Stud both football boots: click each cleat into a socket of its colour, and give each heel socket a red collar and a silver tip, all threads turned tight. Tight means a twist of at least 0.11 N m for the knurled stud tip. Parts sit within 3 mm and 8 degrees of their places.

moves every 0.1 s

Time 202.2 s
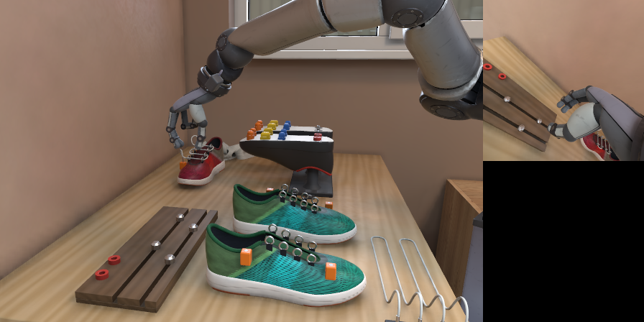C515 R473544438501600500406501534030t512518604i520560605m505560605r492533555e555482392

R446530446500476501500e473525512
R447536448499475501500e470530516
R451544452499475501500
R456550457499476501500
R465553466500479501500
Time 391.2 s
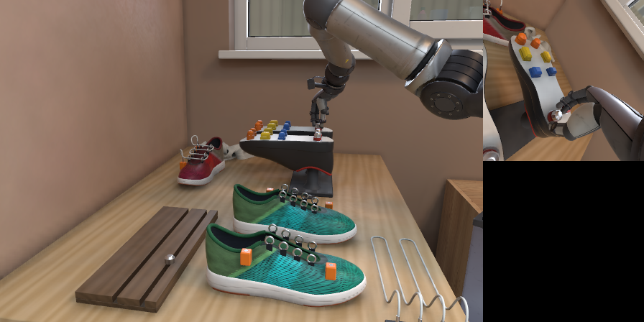C515 R557552544500600499470501595025t513520604i520558606m505558606r492534555e542479458

R500498500502433500500t500504500i500493499m500494499e515512541
R500499500502430500500e509531545
R501499499501440500500i500494500m500495500e504539540
R500499498500461500500t500504500i500495500m500496500
R500499497500483500500i500495500m500496500
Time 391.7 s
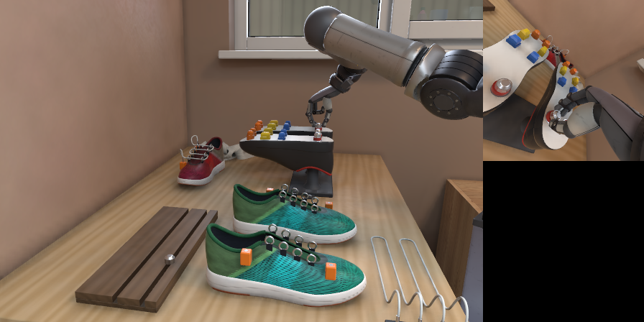C515 R557552545500600500410500544014t513524604i520551606m505551605r492534555e545489474

R500499497500498501500t500499500i500499500m500495500
R500499498500514501500m500495500
R500499498500535500500t500504499i499496499m500499499
R500499498500554500500t500509498i499494498m500497498r500500498
R501499497500565500500t501511497i499493498m500497497
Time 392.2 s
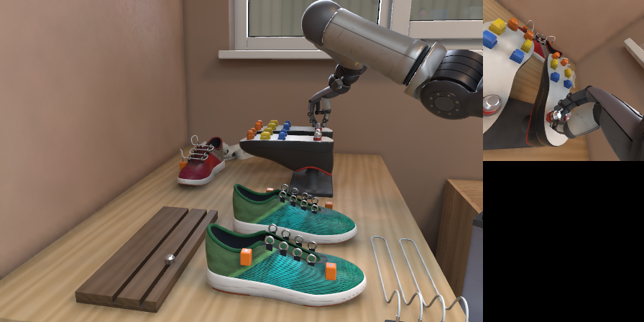C515 R557552545500600500434500575012t511525604i521549606m505549605r492534554e543486469

R500499497500567500500t502508498i499495498m500497498r500500497
R500499498500563500500t503509498i498495498m500496498
R500498498501559500500t503510498i498493498m500494498r500500498e482512468
R500498498501555500500r500500498
R499499499501554499500r500500498
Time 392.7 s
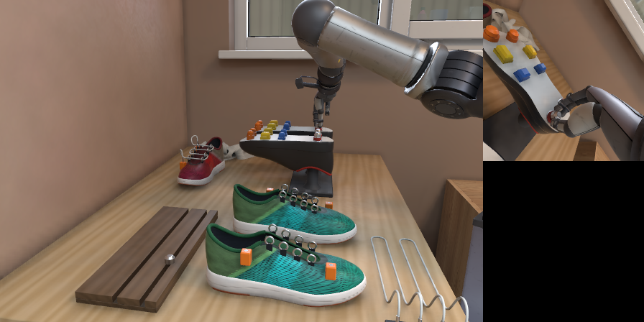C515 R557552544499600499514501599011t511527604i521550606m506550605r492534551e536487453

R498499499500554499500t503509497i498492497m499494497r500500498
R499499499500558499500
R500499499500563500500t504510497r500501498
R500499499501568499500
R500499499500571499500
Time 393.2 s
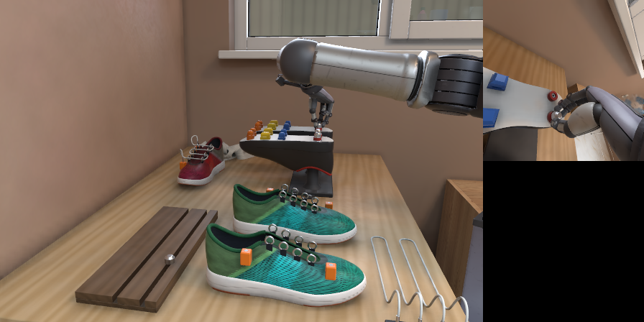C515 R557552544499600500583501555011t511527604i520550606m505550605r492535548e531505454

R500499499500572499500
R500499499500568499500r500501499
R500498498500549499500
R500498498500528499500
hold
